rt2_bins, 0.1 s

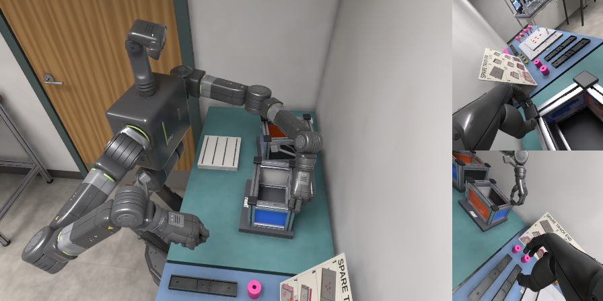R 301 -399 1172, 0 0 -100, 91 42 0, 43, tips 15 18 124, 24 75 126, 6 76 125, -10 40 66, -22 39 59. L 553 -107 1054, -2 1 -100, -15 99 1, 27, tips 15 -26 124, 24 -68 125, 6 -68 125, -10 -43 56, -22 -42 51. Base. Camera 548 -735 1904, -25 67 -70, 95 32 -3

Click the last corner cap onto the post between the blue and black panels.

0 128 128 128 128 128 128 141 128 128 128 128 128 128 128 128 128 128 128 128 128 128 128 128 128 132 128 128 128 222 128 128 128 128 128 128 128 128 128 128 128 128 128 128 128 128 128 128
